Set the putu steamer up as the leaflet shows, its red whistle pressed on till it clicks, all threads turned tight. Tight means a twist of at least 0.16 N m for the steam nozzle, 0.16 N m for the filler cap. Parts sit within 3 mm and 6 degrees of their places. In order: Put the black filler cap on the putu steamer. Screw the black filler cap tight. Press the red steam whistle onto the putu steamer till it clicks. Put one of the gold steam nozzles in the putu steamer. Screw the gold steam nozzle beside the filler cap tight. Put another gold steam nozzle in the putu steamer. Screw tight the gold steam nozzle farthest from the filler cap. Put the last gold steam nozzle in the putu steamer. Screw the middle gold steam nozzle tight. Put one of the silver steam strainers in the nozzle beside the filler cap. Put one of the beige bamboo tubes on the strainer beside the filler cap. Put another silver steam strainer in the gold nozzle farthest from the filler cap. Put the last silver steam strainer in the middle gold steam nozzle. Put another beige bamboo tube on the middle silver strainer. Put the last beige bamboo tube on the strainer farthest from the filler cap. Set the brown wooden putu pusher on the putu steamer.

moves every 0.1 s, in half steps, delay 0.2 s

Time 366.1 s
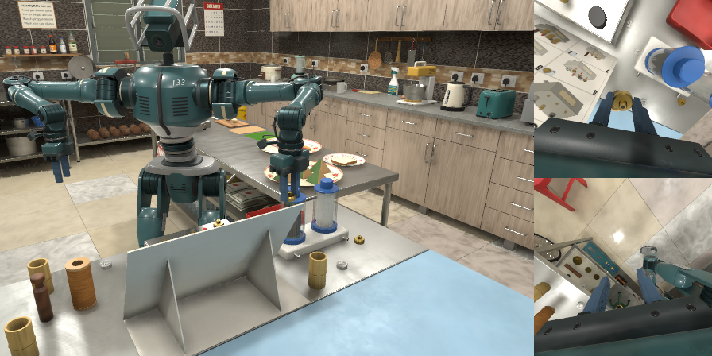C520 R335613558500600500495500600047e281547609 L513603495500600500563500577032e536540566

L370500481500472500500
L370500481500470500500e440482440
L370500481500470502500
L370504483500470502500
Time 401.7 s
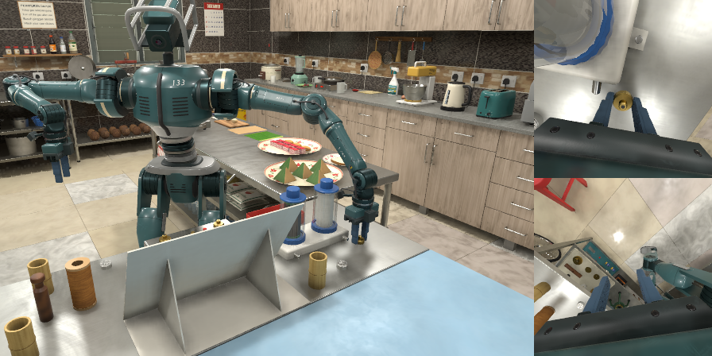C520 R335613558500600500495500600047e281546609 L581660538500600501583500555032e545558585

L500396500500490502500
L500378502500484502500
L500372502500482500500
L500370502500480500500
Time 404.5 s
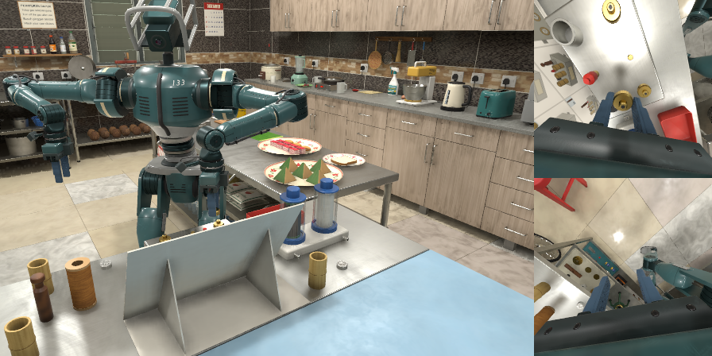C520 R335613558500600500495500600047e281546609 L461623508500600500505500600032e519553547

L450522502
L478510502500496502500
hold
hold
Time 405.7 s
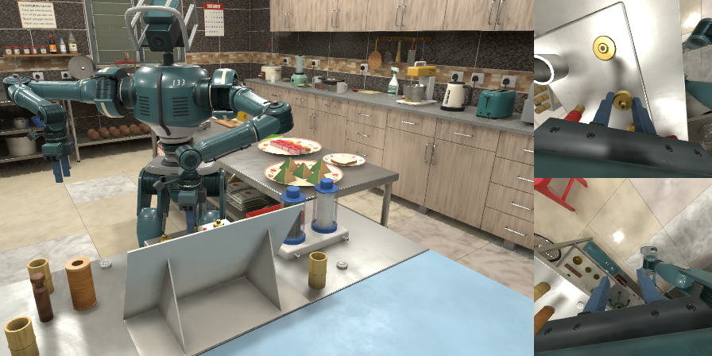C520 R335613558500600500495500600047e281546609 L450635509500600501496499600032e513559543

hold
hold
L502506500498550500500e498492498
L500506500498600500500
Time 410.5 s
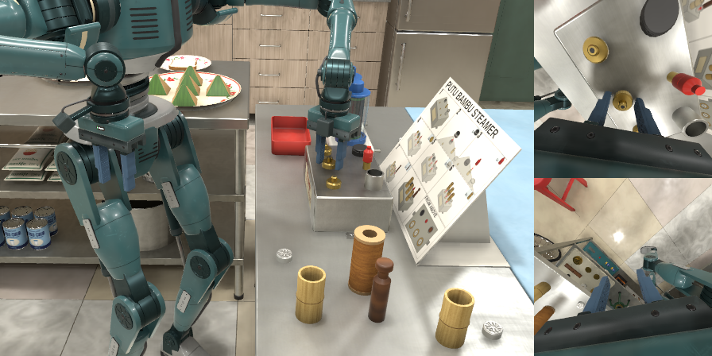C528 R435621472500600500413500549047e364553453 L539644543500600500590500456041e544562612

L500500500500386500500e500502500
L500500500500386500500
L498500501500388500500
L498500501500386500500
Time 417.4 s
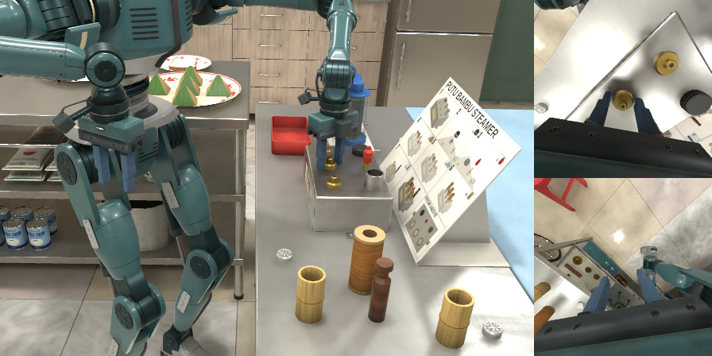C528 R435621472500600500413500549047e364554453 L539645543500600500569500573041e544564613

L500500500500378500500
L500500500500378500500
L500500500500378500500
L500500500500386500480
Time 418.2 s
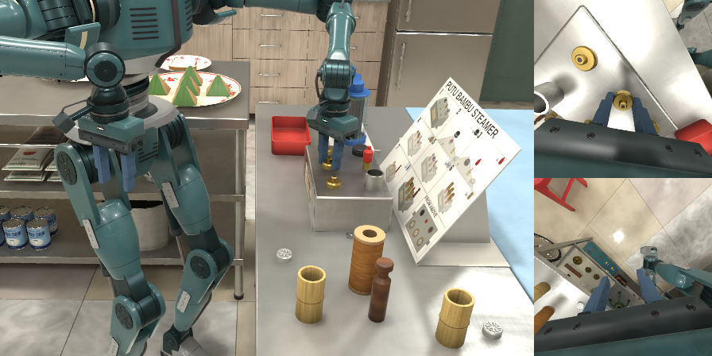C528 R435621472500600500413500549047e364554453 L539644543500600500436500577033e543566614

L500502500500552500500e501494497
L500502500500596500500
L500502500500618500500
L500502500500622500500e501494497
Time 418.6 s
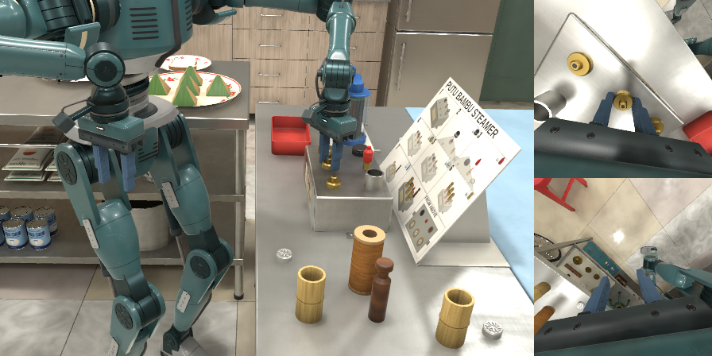C528 R435621472500600500413500549047e364553453 L539644543500600500467500594032e543565613

L500502500500622500500
L500502500500622500500
L500502500500622500500e501492497
L500502500499622498500
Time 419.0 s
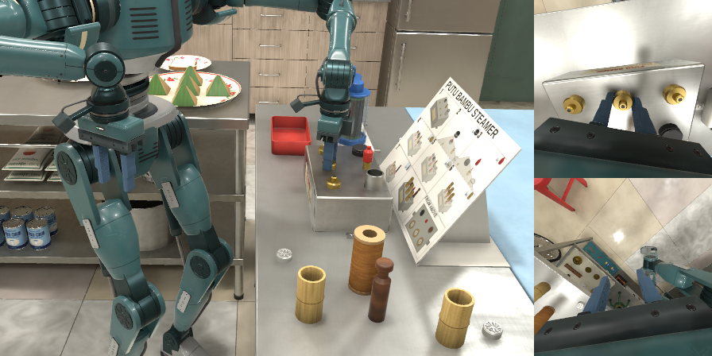C528 R435621472500600500413500549047e364553453 L539645543500600500553500585032e544564613

L500502500499622498500
L500502500500624500500
L500502500502622499500e501492497
L500502500501622497500
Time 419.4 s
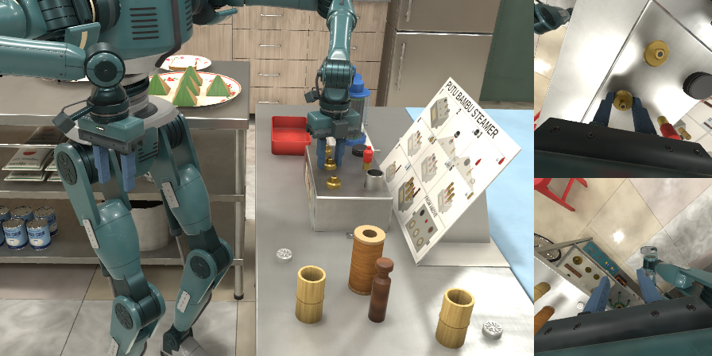C528 R435621472500600500413500549047e364554453 L539645543500600500599500511032e544563613

L500502500499622498500
L502502499500622500500
L502502499500622500500e500492493
L502502499499622498500
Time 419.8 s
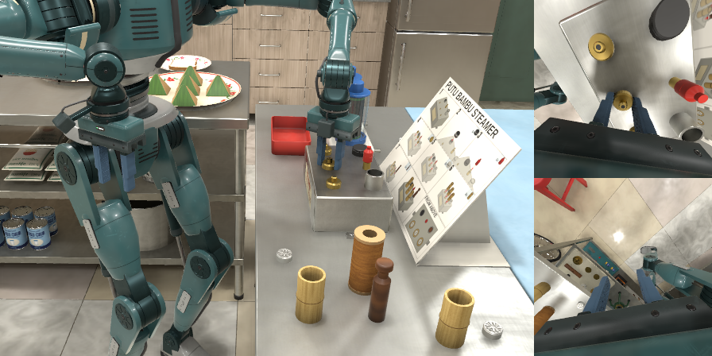C528 R435621472500600500413500549047e364554453 L539645543500600500571500429032e544562612

L500502500499622498500
L500500500499622498500
L502502499500624500500
L502502499500622500500e500494500
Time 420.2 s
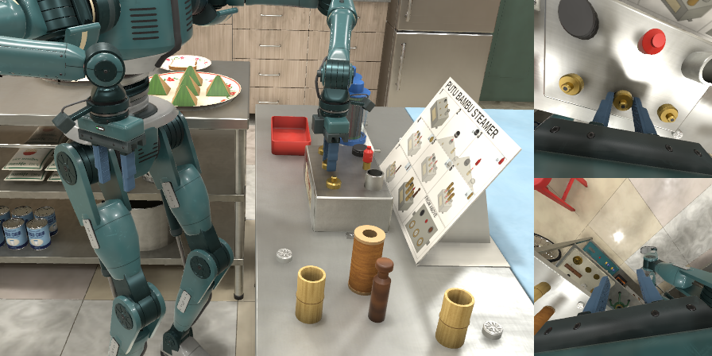C528 R435621472500600500413500549047e364554453 L539645543500600500489500401032e544561612

L502502499500622500500
L502502499500622500500
L502500499499622498500
L502500499499614498500
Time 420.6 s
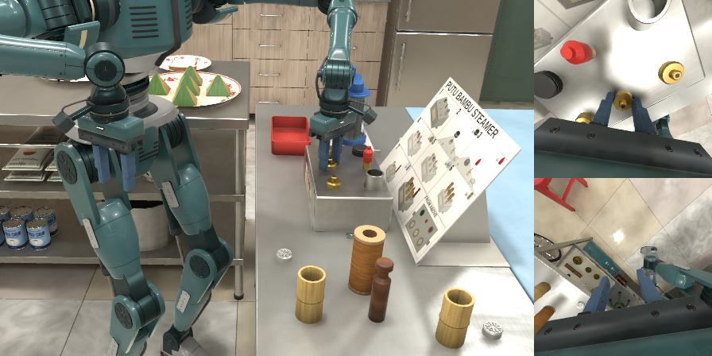C528 R435621472500600500413500549047e364553453 L539645543500600500415500447032e544560611

L502500499500574500500
hold
hold
hold
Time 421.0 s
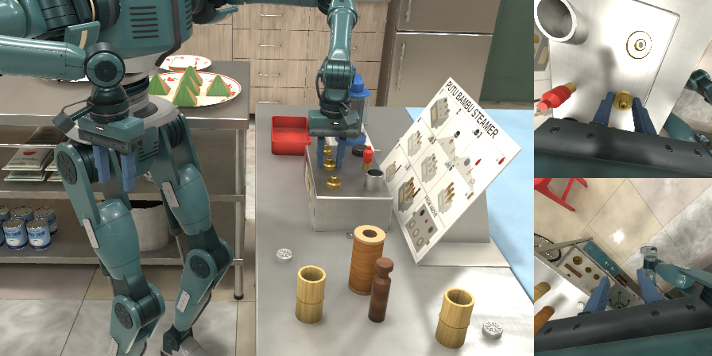C528 R435621472500600500413500549047e364553453 L539645543500600500400500499032e544560611

L502500499499500498510
L502500499499500498508
hold
hold
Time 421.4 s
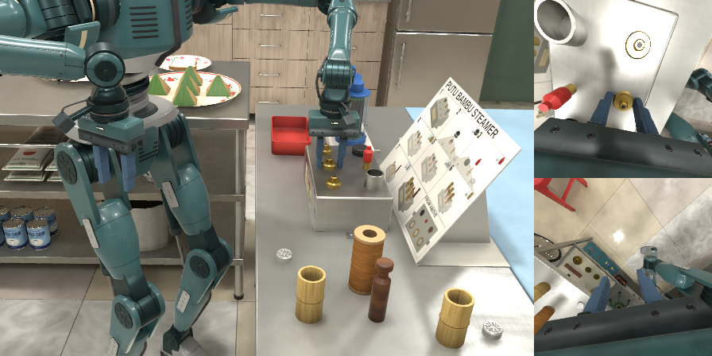C528 R435621472500600500413500549047e364553453 L539645543500600500400500499042e544560612

L498500501501472502500e501492497
L498500501501424502500
L500500500500392500500
L500500500500380500500
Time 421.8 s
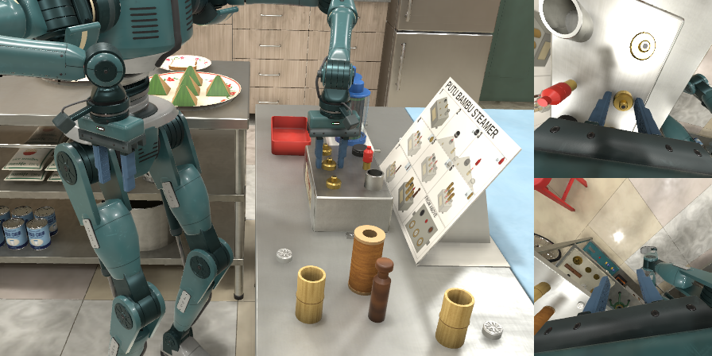C528 R435621472500600500413500549047e364554453 L539645543500600500403500474040e544559611

L500502500500378500500
L500500500500378500500
L500500500498380501500e500500500
L500500500498378501500
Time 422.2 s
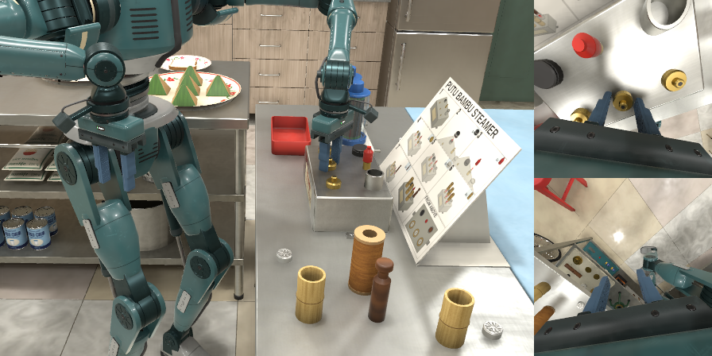C528 R435621472500600500413500549047e364554453 L539645543500600500459500409040e544561612

L500500500500376500500
L500500500500378500500
L500500500500378500500
L500500500498378501500e500500500
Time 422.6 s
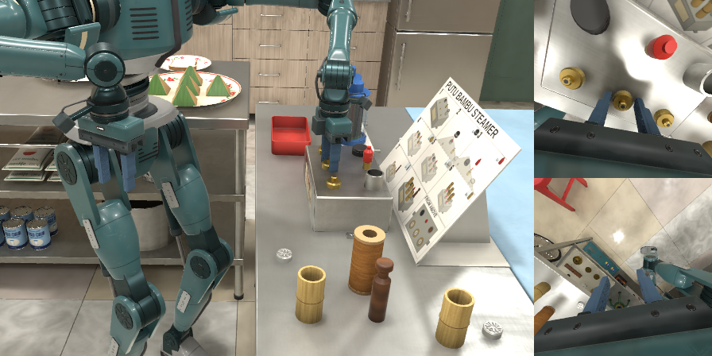C528 R435621472500600500413500549047e364554453 L539645543500600500546500411040e544562612

L500500500498378501500
L500500500500378500500
L500500500500378500500
L500500500500378500500
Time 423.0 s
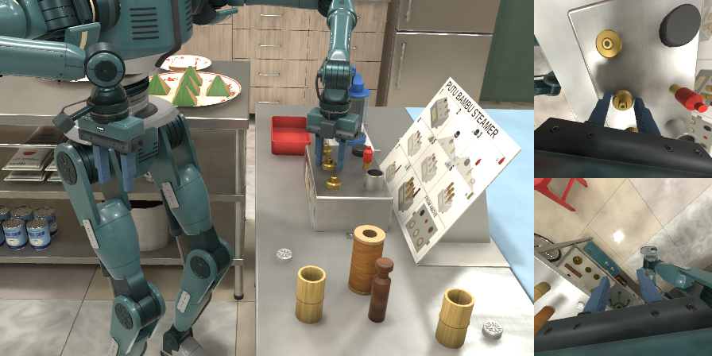C528 R435621472500600500413500549047e364554453 L539645543500600500598500480040e544562612

L500500500500378500500e500502500
L500500500500376500500
L500500500498378501500
L500500500498378501500
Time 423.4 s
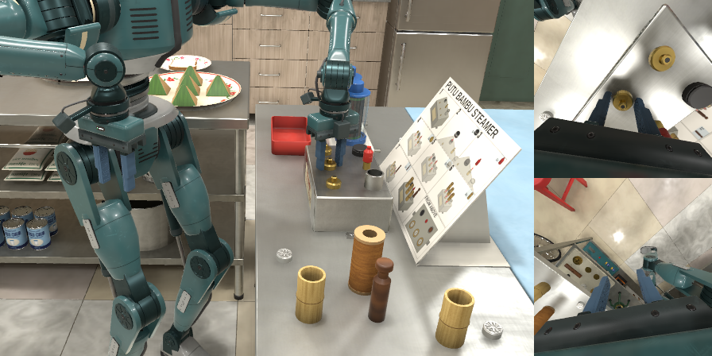C528 R435621472500600500413500549047e364554453 L539645543500600500576500564040e544563612

L500500500500378500500e500500500
L500500500501378502500
L500500500501404502480
L500500500500452500500
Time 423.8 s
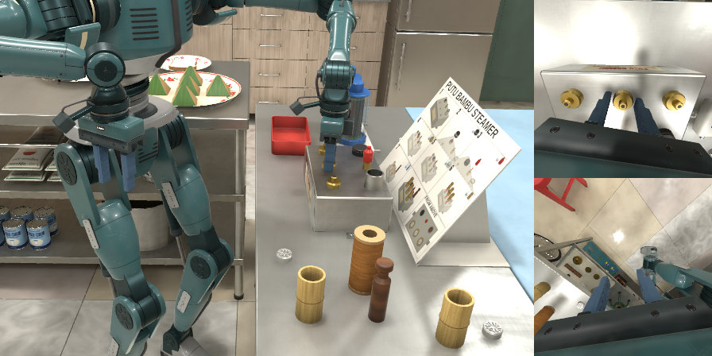C528 R435621472500600500413500549047e364554453 L539645543500600500497500600040e544564613

hold
hold
L499500498500528500500
L499500498500574500500
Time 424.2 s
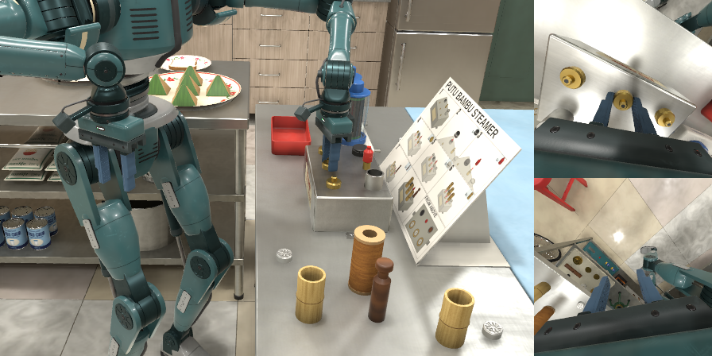C528 R435621472500600500413500549047e364554453 L539645543500600500476500597032e543565613

L499502498500610500500
L497502499500622500500e501490497
L498502501500622500500
L498502501500622500500
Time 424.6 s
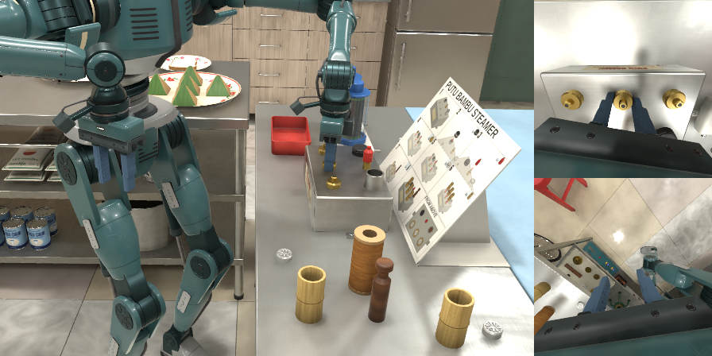C528 R435621472500600500413500549047e364554453 L539645543500600500544500590032e544564613

L498502501500622500500
L500502500500622500500
L500502500500622500500e501490497
L501500502500622500500
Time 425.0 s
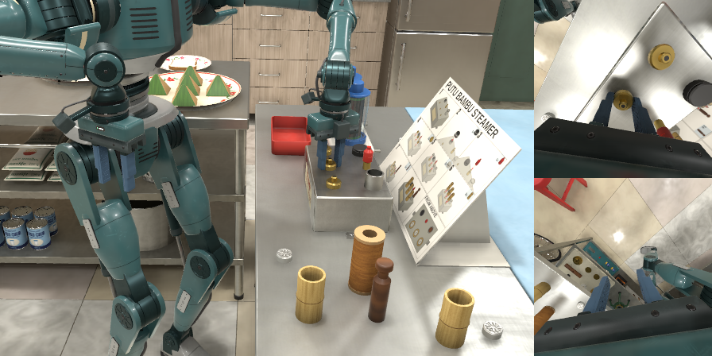C528 R435621472500600500413500549047e364554453 L539645543500600500597500522032e544563612

L501500502500622500500
L501502502499622498500
L501502502499622498500
L503500501501624497500e501490497
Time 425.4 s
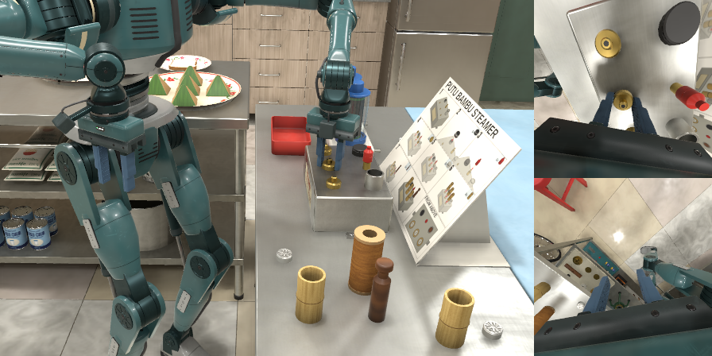C528 R435621472500600500413500549047e364554453 L539645543500600500578500438032e544562612

L503500501501622497500
L503500501499622498500
L502500499500622500500
L502500499500622500500
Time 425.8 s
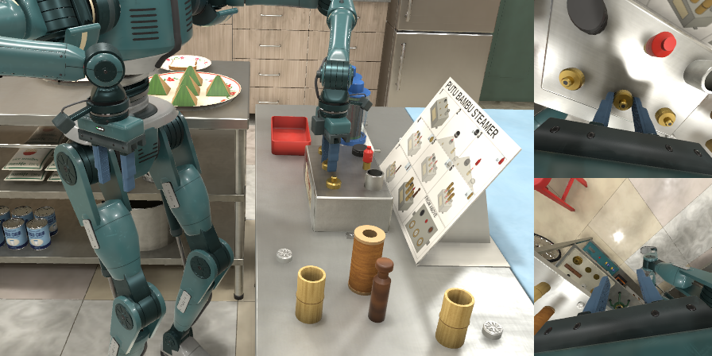C528 R435621472500600500413500549047e364554453 L539645543500600500500500400032e544561612

L502500499499622498500e500492493
L502500499499622498500
L502500499499622498500
L502500499499622498500
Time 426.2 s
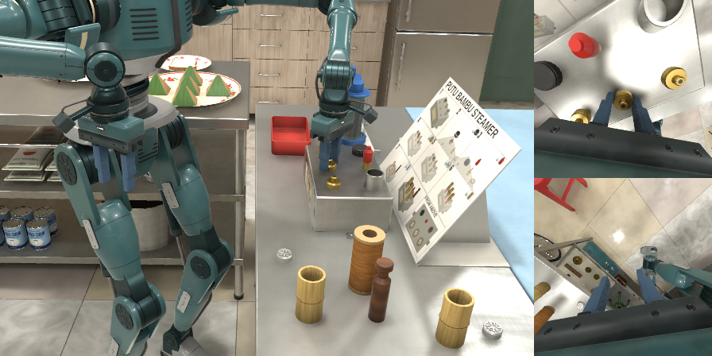C528 R435621472500600500413500549047e364554453 L539645543500600500422500438032e544560611

L501500497499596498510
L501500497500548500509
hold
hold
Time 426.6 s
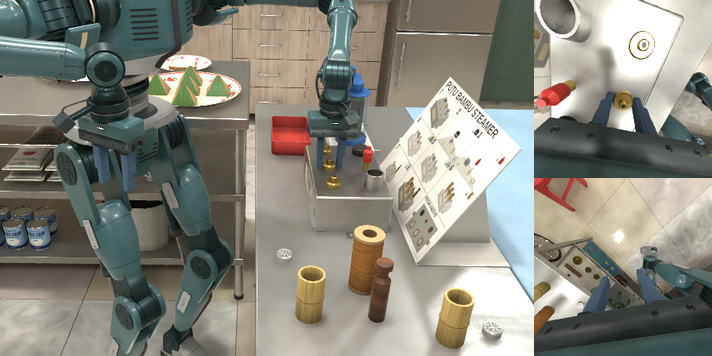C528 R435621472500600500413500549047e364554453 L539645543500600500400500498041e544560611

L500500500500474500500
L500500500500426500500e500496500
L500500500500390500500
L500500500500378500500
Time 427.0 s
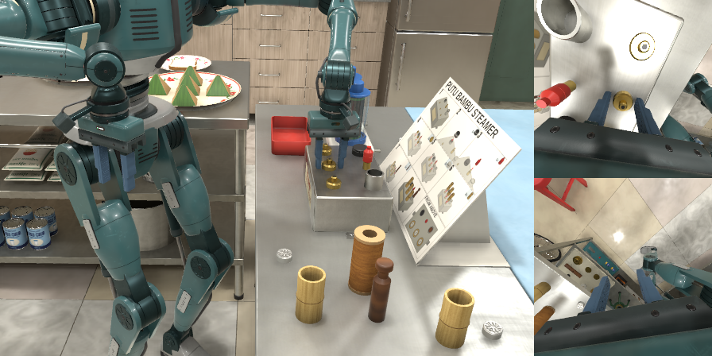C528 R435621472500600500413500549047e364554453 L539645543500600500403499475041e544560611

L500502500500378500500
L500500500500378500500e500500500
L500500500500378500500
L500500500500378500500
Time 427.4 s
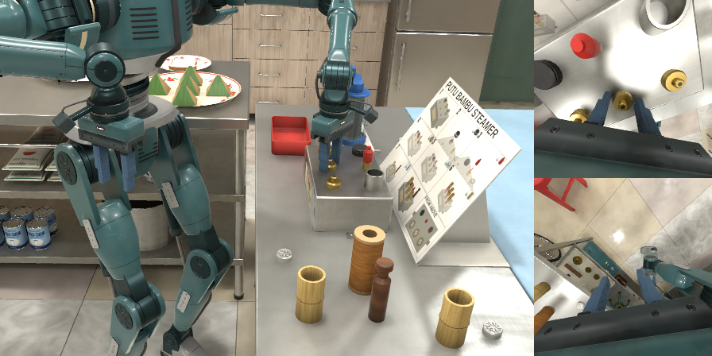C528 R435621472500600500413500549047e364553453 L539645543500600500459500409041e544561611

L500500500498378501500
L500500500498378501500
L500500500500378500500e500502500
L500500500500378500500
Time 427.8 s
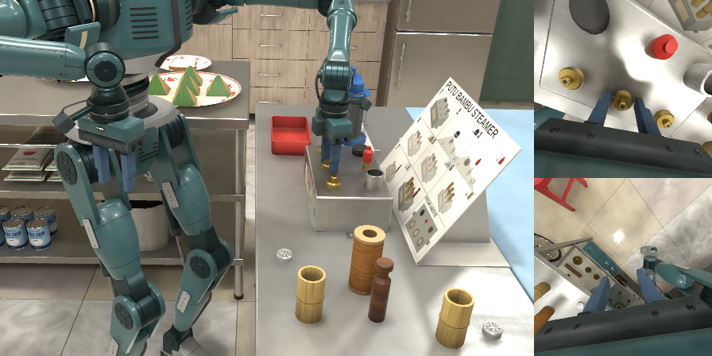C528 R435621472500600500413500549047e364553453 L539645543500600500546500411041e544562612

L500500500500378500500
L501500502498378501500e500502500
L501500502498378501500
L500500500500378500500
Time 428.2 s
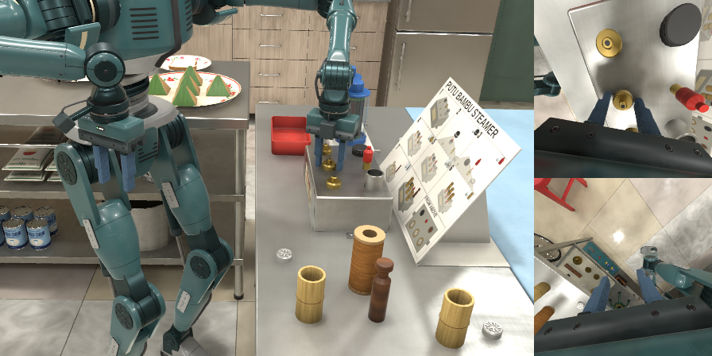C528 R435621472500600500413500549047e364554453 L539645543500600500598500480041e544563612

L498500501501378502500
L499500498500378500500
L500500500500376500500e500500500
L500500500500378500500
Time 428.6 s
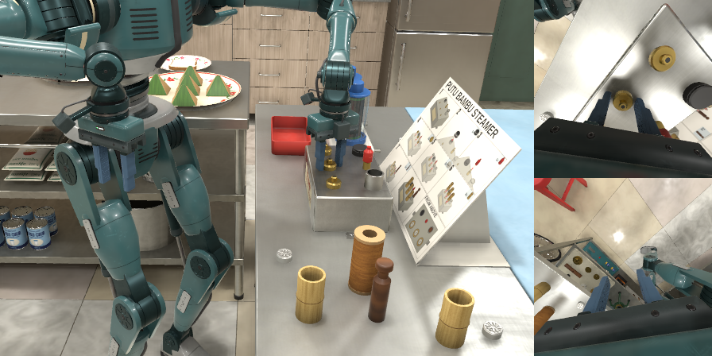C528 R435621472500600500413500549047e364554453 L539645543500600500577500564041e544564613

L500500500500378500500
L500502500500378500500
L500500500500404500500
L500500500500452500500
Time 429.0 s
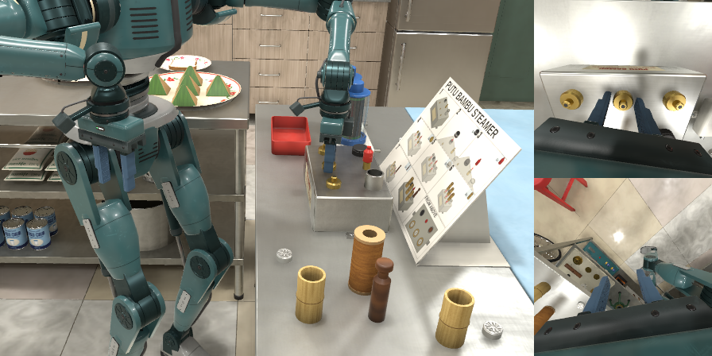C528 R435621472500600500413500549047e364553453 L539645543500600500497500600041e543565613

hold
hold
L500500500500500500480
hold
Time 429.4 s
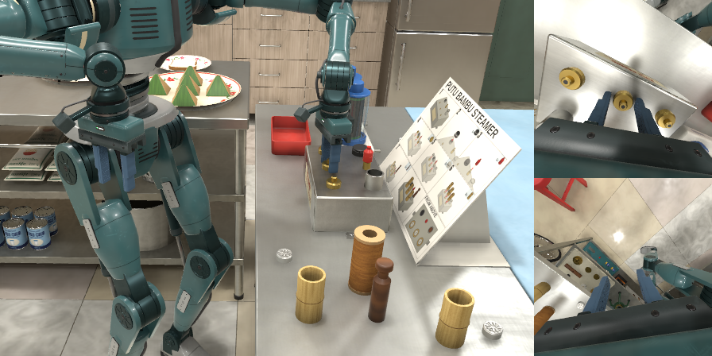C528 R435621472500600500413500549047e364553453 L539645543500600500476500597041e543566613

hold
hold
L500500500500510500500
L500500500500550500500e501494497
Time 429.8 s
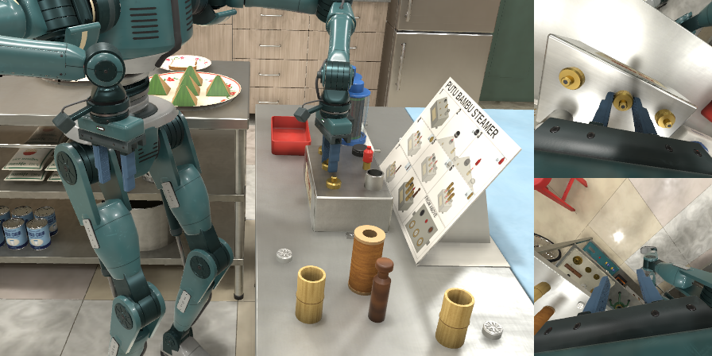C528 R435621472500600500413500549047e364553453 L539645543500600500476500597033e543566613

L500500500500594500500
L500500500500618500500
L500500500500622500500e501492497
L500500500500622500500
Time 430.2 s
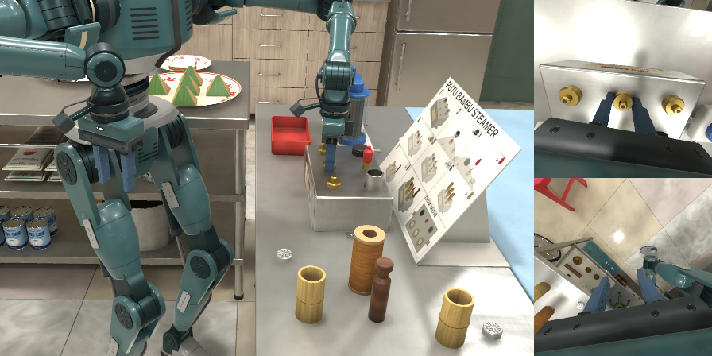C528 R435621472500600500413500549047e364554453 L539645543500600500533500595033e543565613

L500500500500622500500
L500500500500624500500
L500500500500622500500e501492497
L500500500500622500500
